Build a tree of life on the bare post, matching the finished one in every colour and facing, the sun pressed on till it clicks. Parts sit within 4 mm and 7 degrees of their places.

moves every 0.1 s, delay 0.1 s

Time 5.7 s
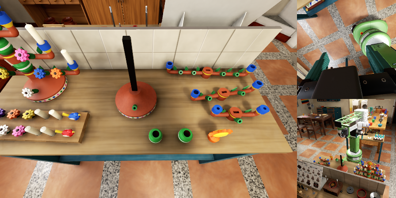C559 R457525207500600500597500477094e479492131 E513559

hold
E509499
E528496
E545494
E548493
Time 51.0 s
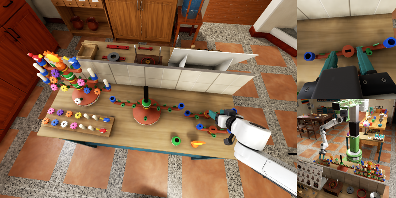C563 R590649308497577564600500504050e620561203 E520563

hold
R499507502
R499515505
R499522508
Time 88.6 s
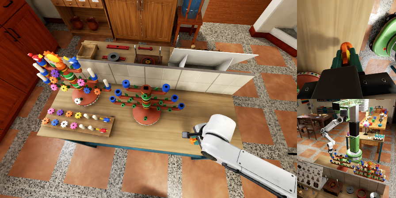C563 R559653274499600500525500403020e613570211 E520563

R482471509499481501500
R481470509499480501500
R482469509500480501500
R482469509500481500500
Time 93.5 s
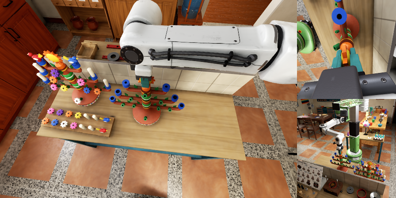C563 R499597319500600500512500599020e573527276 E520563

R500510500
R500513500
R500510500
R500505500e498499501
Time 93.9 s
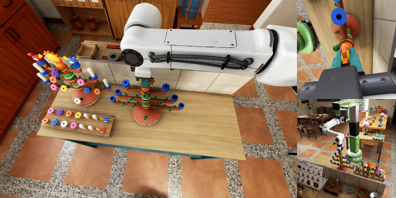C563 R499599319500600500512500599020e573528276 E520563

R500501500
R500498500
R500497500
hold
hold
R500498500
R500499500500500500520
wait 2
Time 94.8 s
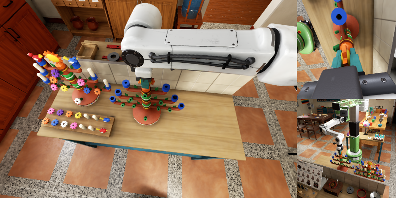C563 R499599319500600500512500599020e573528276 E520563

hold
hold
hold
R500498499
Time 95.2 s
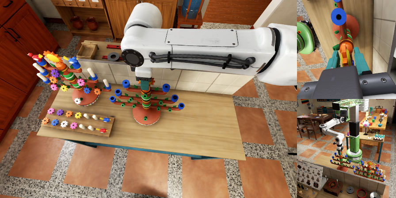C563 R499598319500600500512500599040e573528276 E520563

R500491499
R500481500
R500473500
R500469500e502481500
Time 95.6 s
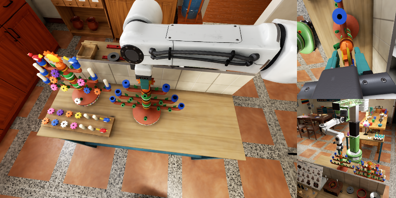C563 R499595319500600500512500599040e574526276 E520563

R500472500500501500500e500481501
R497477499500503500492
R487482495500507502500
R476485491500511504500
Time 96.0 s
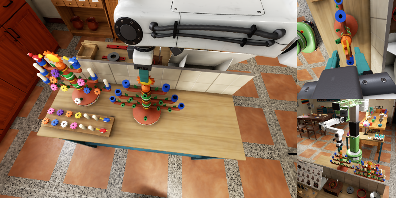C563 R499583319499600500514500599040e574519276 E520563

R463492486501515506500
R453499484502517506500
R449506482502518506500e473508509
R449511482503518506500
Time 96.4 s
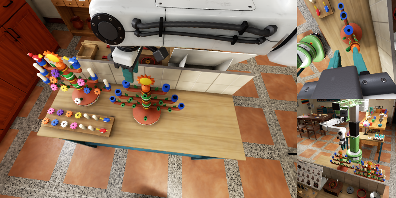C563 R485580314493600503533500594032e568519278 E520563

R453518483503518506500
R456523484503518506500e471518506
R458527485503518505500
R461529486504518505500
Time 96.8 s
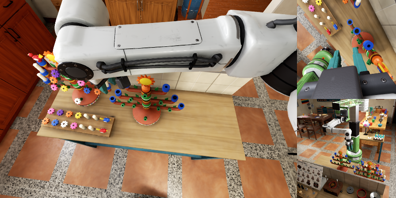C563 R465587307486599509556500583032e556525281 E520563

R464532487504518504500
R466535488504518504500
R467537487504518504500e469530496
R468539488504519503500e466528494
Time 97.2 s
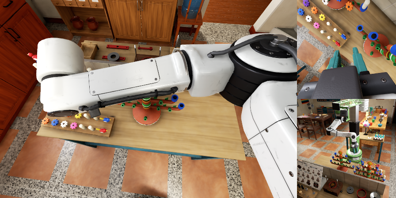C563 R449600302485597518576500566032e543536282 E520563

R469540488504519503500e463528492
R469542489504518502500
R470542489504518502500
R470542489504519502500
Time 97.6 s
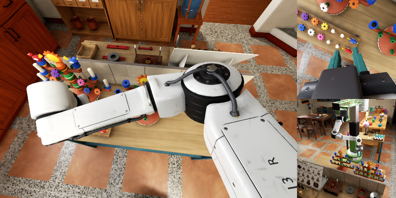C563 R436617297487595527590500543032e528548278 E520563

R470542489504519501500e457527478
R470541489504518501500e454523476
R471539490504518501500e454521472
R473537490504519501500e454518469
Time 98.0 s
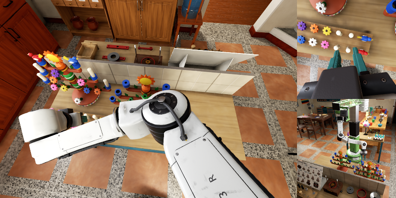C563 R423634292494594535598499518032e510560269 E520563

R477531492504518501500
R482525494504517500500
R489515497503513500500
R495508498502508500500
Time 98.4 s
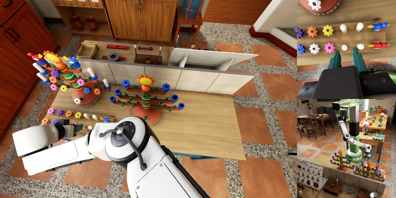C563 R414648289504591540600500492032e492566256 E520563

R499502501501504500500
hold
hold
hold
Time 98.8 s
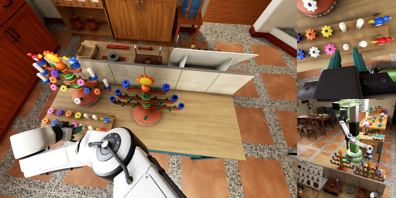C563 R413650288507591542599500484032e488567252 E520563

R501507503
R501514506
R501518507
R501517507
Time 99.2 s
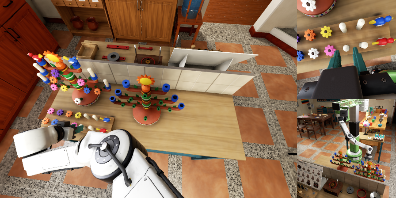C563 R413653290507591542599499484032e487568251 E520563

R502516507
R501514507
R501512506
R500509504
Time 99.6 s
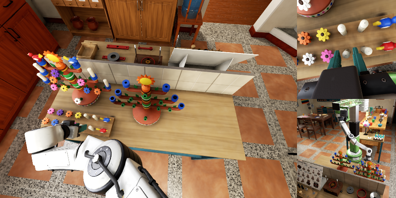C563 R413660293507591542599499484032e483570246 E520563

R500505502
hold
hold
R500499500501500500481
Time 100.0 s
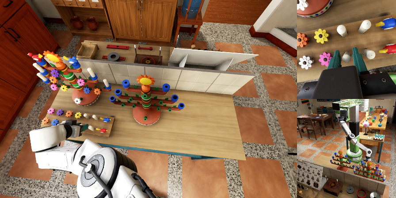C563 R413663294507591542599500484032e481571243 E520563

hold
hold
hold
hold
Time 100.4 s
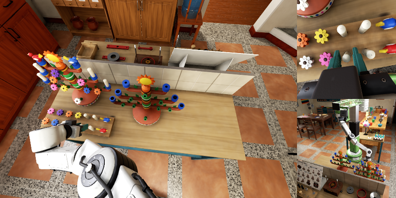C563 R413663294507590542599500484028e481571243 E520563

hold
R500499500
R500493500
R500487500500500500495
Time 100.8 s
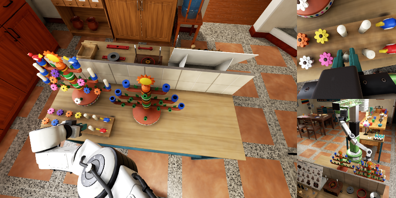C563 R413663294507590542599500484017e481571243 E520563

R501482501e511490518
R502480500
R506472504499501500500
R510466508499503500500
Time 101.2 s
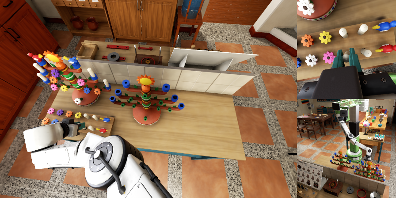C563 R414656294507590543599500484017e485568249 E520563

R515465514501507500500
R520469517502511499500
R528472522503514499500e518489518
R534473526502515499500e522489520
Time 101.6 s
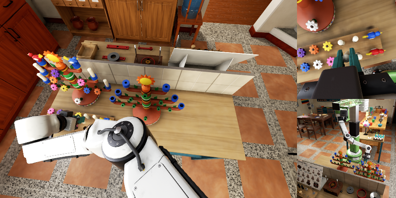C563 R419643299511590542597500475017e493565258 E520563

R538475529501514499500e526491519
R540477528500513500500e528493518
R540478529499512500500e529491517
R541481529499511501500
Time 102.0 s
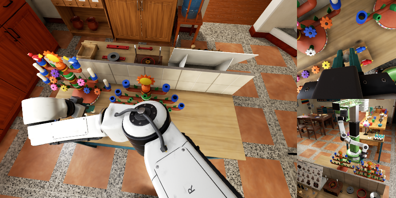C563 R435632310520589541590500456017e504561266 E520563

R540486528498510501500
R538491526498509501500
R528499519498507500500
R516506511499505500500
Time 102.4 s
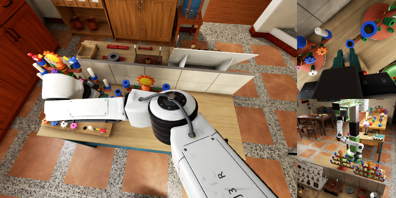C563 R451626322524590535583500444017e516559272 E520563

R506506505
hold
R501500500
Re501497502
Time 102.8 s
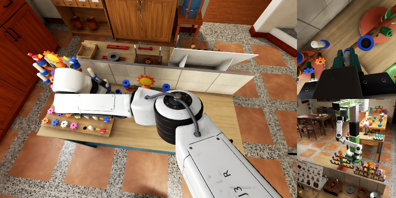C563 R455628325525591533580500440017e518560272 E520563

hold
hold
hold
R500500500501500500500
R501501500501500499500
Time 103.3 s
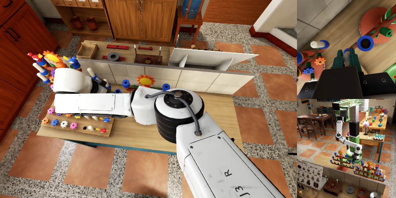C563 R456628325525591533580500440017e518559272 E520563

R501503500501500499500
R500505500
R500506500
R500506500
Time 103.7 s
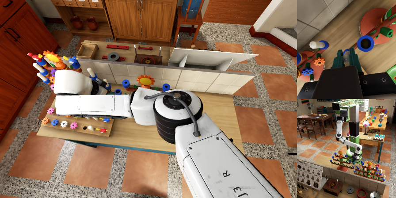C563 R456629325526590535580500440017e517559272 E520563

R500505500
R500505499
R500505499
R500506500
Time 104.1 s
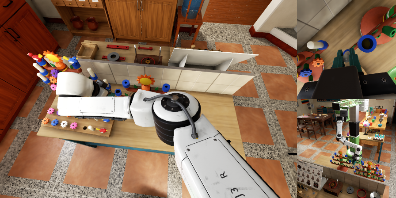C563 R456631325526590535580500440017e517561271 E520563

R500505500
hold
hold
R500500500500500500515
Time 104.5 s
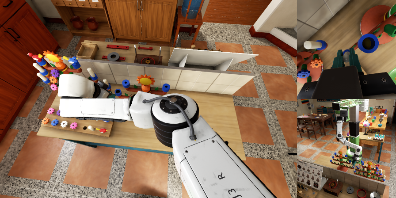C563 R456633325526590535580500440017e516562270 E520563

hold
hold
hold
hold
hold
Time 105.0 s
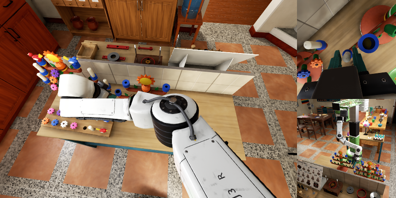C563 R456633325526590535580500440032e516562270 E520563

hold
R498493497
R496484494
R494480493500499500500
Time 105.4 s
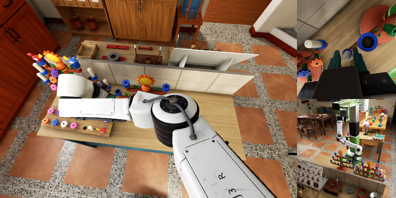C563 R455632324526590535580500440032e516561270 E520563

R494482492500498500500e502491505
R487491488500494500500
R478500483500489500500
R469509478500485500500
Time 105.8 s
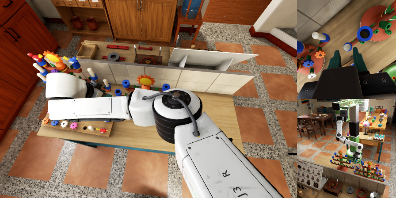C563 R451626320524590536584500445032e517559272 E520563

R464515476499482500500
R464520478499480500500e482504492
R465522481499480501500e483503492
R467524484499480501500
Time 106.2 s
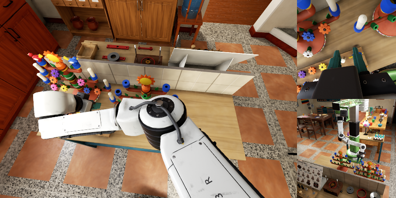C563 R436633311514590540595499469032e510561269 E520563

R466527485499480501500
R466529486500481500500
R467529486501481500500
R474523489501484500500
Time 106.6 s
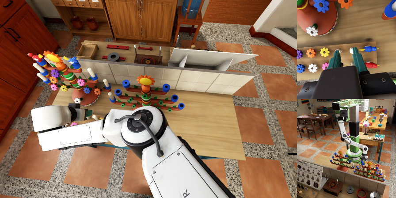C563 R422645305502591542600499496032e502564263 E520563

R483515494500489501500
R492507498500494501500
hold
R500500500
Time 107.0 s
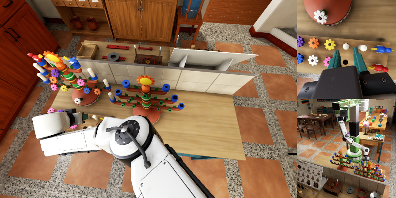C563 R416650303496591542599500510032e496566259 E520563

hold
hold
R500507503
R499514506e490502493
R499518508
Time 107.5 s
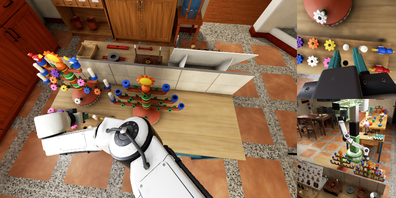C563 R416653304496591542599500510032e496567258 E520563

R499516509
R500516507
R499515507
R499513505
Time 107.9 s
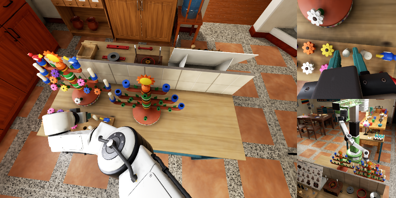C563 R416659307496591542599500510032e490569253 E520563

R500509504
R500504502
R500501501
hold
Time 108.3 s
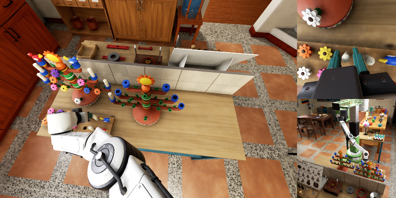C563 R415663309495591542599500510032e485570248 E520563

R500499500500500500481
hold
hold
hold
hold
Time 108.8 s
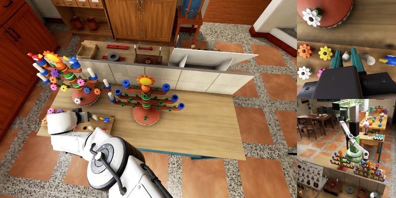C563 R415663309495591542599500510020e485570248 E520563

hold
R500499500
R500493500500500500495
R500486500
R501481500
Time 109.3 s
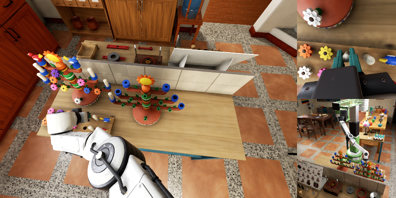C563 R415662309496591542599500510017e486570249 E520563

R501477501
R504468503501500500500e520485525
R508458505501499500500e526480530
R515451508502499500500e533479532
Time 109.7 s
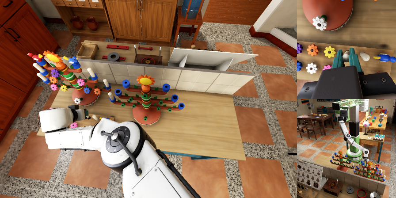C563 R416652309495590543599500510017e493566257 E520563

R520450511502499500500e536479530
R525451513502498500500e537480527
R528452515502498500500e538479524
R531454516502498500500e539480521
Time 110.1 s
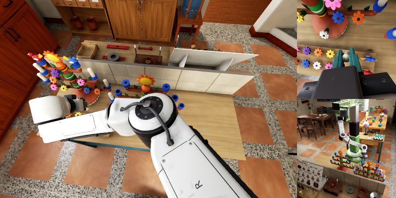C563 R424632313494589545599500513017e508557270 E520563

R533457517502498500500e539480518
R535459518502498500500e540480515
R537461518502498500500e541480512
R539463517502498500500e541480510
